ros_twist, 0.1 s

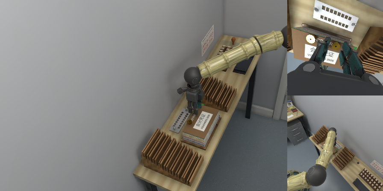R 837 -176 124, 0 0 -100, 0 -100 0, 38. Base. Camera 367 791 1317, 46 -55 -70, -85 -49 -17

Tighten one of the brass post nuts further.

twist: {linear: {x: -0.014, y: -0.018, z: -0.064}, angular: {x: 0.00, y: 0.00, z: 0.00}}
gripper: {position: 0.038}
cmd_vel: {linear: {x: 0.000, y: 0.000}, angular: {z: 0.00}}
